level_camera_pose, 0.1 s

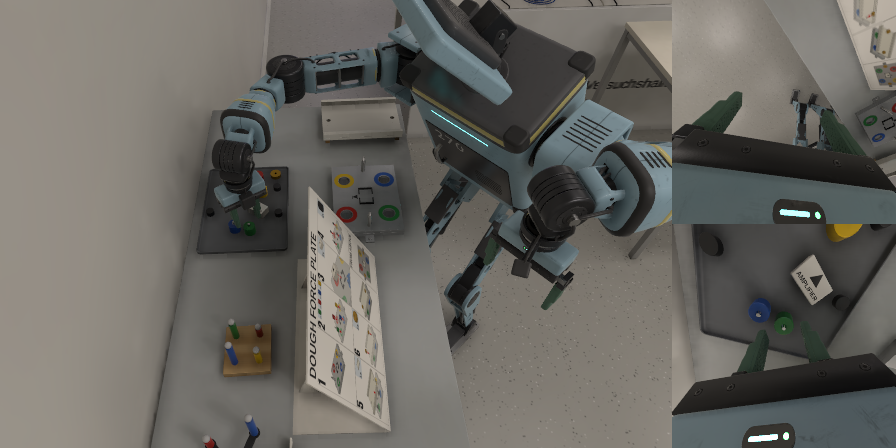R -231 946 797, 1 100 -1, 83 -1 55, 46. L 311 719 463, 0 100 0, -66 0 75, 110. Base. Camera 1006, -1 77 63, 100 1 0
R442737449501600499583499555046 L578680366500600500434500575110 B500500500

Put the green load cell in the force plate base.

R442738449501600499583499555046
